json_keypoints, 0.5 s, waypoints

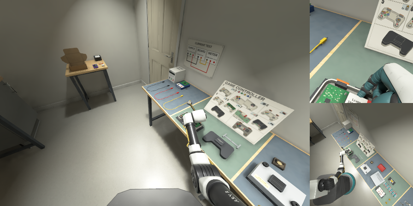R 634 -311 56, 36 23 -90, 51 -86 -1, 13, tips 16 27 124, 15 64 125, 7 45 63, -10 43 56, -22 42 51. Base. Camera 87 -5 691, 76 -1 -66, -1 -100 0
{"arm": {"points": [589.9, -338.9, 164.3, 625.2, -297.0, 56.3, 642.0, -325.1, 55.8], "thumb": [16.1, 26.7, 124.1], "index": [15.3, 64.1, 125.4], "middle": [6.6, 44.8, 62.9], "ring": [-10.5, 42.7, 56.0], "little": [-22.0, 41.6, 50.7]}, "base": [0.0, 0.0, 0.000]}

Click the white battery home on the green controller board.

{"arm": {"points": [589.5, -339.5, 155.3, 627.8, -302.4, 47.3, 638.2, -319.5, 47.0], "thumb": [18.0, 44.6, 119.1], "index": [18.2, 47.1, 119.5], "ring": [-10.7, 43.0, 55.9], "little": [-21.6, 41.7, 50.6]}}
